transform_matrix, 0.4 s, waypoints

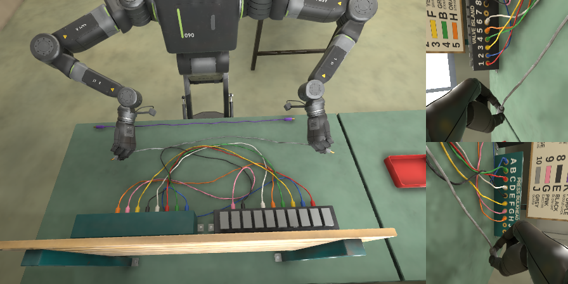R 453 -328 86, 32 -65 -69, 90 44 1, 1, tips 15 35 124, 16 57 126, 7 45 63, -10 43 56, -22 42 51. L 464 444 83, 35 63 -70, -88 48 -1, 1, tips 14 -36 124, 16 -59 125, 7 -45 63, -10 -43 56, -22 -42 51. Base. Camera 832 32 809, -50 -1 -87, 4 100 -3
right matrix: -0.292 0.900 0.323 0.453 0.627 0.436 -0.646 -0.328 -0.722 0.014 -0.692 0.086; gripper: 0.001; thumb: 0.015 0.035 0.124; index: 0.016 0.057 0.126; middle: 0.007 0.045 0.063; ring: -0.010 0.043 0.056; little: -0.022 0.042 0.051
left matrix: -0.325 -0.880 0.347 0.464 -0.615 0.475 0.629 0.444 -0.719 -0.009 -0.695 0.083; gripper: 0.001; thumb: 0.014 -0.036 0.124; index: 0.016 -0.059 0.125; middle: 0.007 -0.045 0.063; ring: -0.010 -0.043 0.056; little: -0.022 -0.042 0.051
base: 0.000 0.000 0.000

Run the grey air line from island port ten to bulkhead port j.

right matrix: -0.436 0.761 0.480 0.513 0.535 0.648 -0.542 -0.332 -0.724 0.020 -0.690 0.089; gripper: 0.000; thumb: 0.018 0.059 0.114; index: 0.021 0.033 0.115; ring: -0.011 0.043 0.056; little: -0.021 0.041 0.051
left matrix: -0.467 -0.732 0.496 0.523 -0.516 0.681 0.519 0.359 -0.718 -0.014 -0.696 0.088; thumb: 0.016 -0.048 0.120; index: 0.018 -0.048 0.121
